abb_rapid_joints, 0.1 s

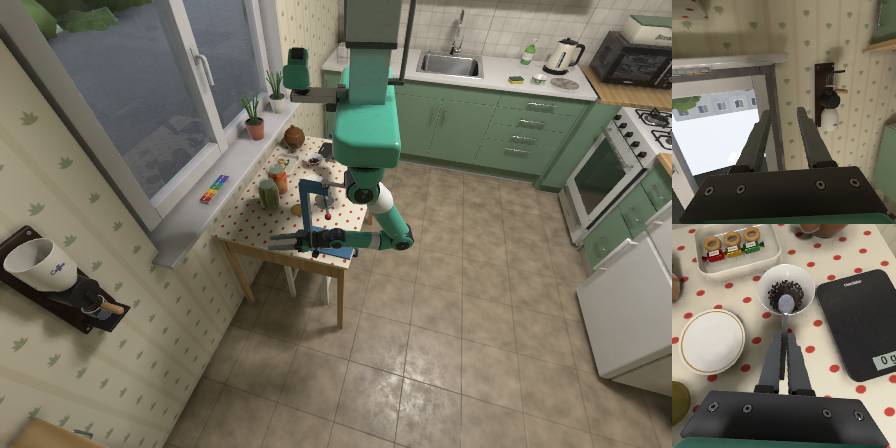R joints 80 9 91 -150 78 -47, 188 -577 88, 54 -26 -80, -53 -85 -8, 8. L joints 6 -38 136 5 -14 -5, 318 228 285, 99 8 -10, -8 100 0, 38. Torso joints 324. Base. Camera 26 906 1174, 5 -66 -75, -100 -7 0
T_ROB_R: MoveAbsJ [79.7,9.2,90.6,-150.4,77.5,-47.0], vmax, fine, tool0;
T_ROB_R: g_MoveTo 7.7;
T_ROB_L: MoveAbsJ [6.1,-37.9,136.0,5.5,-13.9,-5.4], vmax, fine, tool0;
T_ROB_L: g_MoveTo 37.7;
Set_torso [323.9];
Set_base [0.0,0.0,0.0];

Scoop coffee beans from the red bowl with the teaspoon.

T_ROB_R: MoveAbsJ [78.4,16.0,85.1,-154.7,85.8,-34.2], vmax, fine, tool0;
T_ROB_R: g_MoveTo 0.5;
T_ROB_L: MoveAbsJ [6.1,-37.9,136.0,5.3,-14.0,-5.2], vmax, fine, tool0;
Set_base [-0.1,0.0,0.0];
